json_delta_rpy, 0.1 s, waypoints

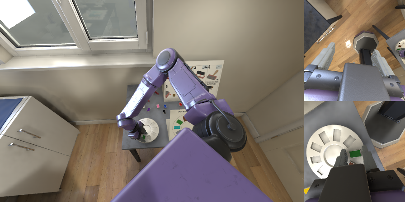R 309 -166 40, -33 -23 -91, -57 82 0, 39. L 468 310 437, 0 0 -100, 0 -100 0, 94. Base. Head -42 54. Camera 105 -49 736, 44 -39 -81, -67 -74 0

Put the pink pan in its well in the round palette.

{"right": {"position": {"x": 3.9, "y": -3.3, "z": 15.9}, "rotation": {"roll": -0.3, "pitch": 0.2, "yaw": 0.5}}, "left": {"position": {"x": -0.2, "y": 0.3, "z": -0.9}}, "base": {"forward": 0.2, "left": 0.0, "turn_left": 0.1}, "head": {"pan": 0.1, "tilt": 0.0}}
